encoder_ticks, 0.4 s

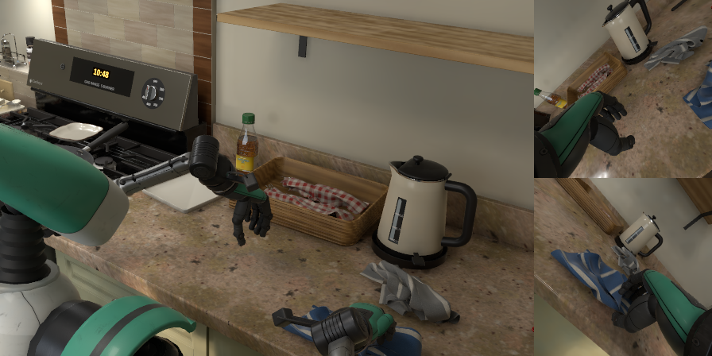R joints 95 108 -87 138 -125 41 -144, 457 -356 953, 32 -7 -95, 94 15 31, 37, tips 15 21 124, 21 73 126, 4 74 125, -12 74 122, -28 76 109. L joints 91 12 -60 94 49 -98 56, 542 -61 1041, -1 -5 -100, -98 19 0, 40, tips 15 -19 124, 21 -75 125, 4 -75 125, -13 -76 122, -27 -77 109. Torso joints 200. Base. Camera -308 -611 1638, 78 47 -42, 54 -84 4
3131,3280,1060,3613,631,2514,406,37,15,21,124,21,73,126,4,74,125,-12,74,122,-28,76,109,3084,2190,1371,3117,2610,936,2690,40,15,-19,124,21,-75,125,4,-75,125,-13,-76,122,-27,-77,109,200,0,0,2048

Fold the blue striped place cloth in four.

3121,3280,1043,3613,602,2498,422,38,15,20,124,21,73,126,4,74,125,-12,74,122,-28,76,109,3084,2190,1371,3117,2610,936,2690,40,15,-19,124,21,-74,125,4,-75,125,-13,-76,122,-27,-78,109,200,0,0,2048
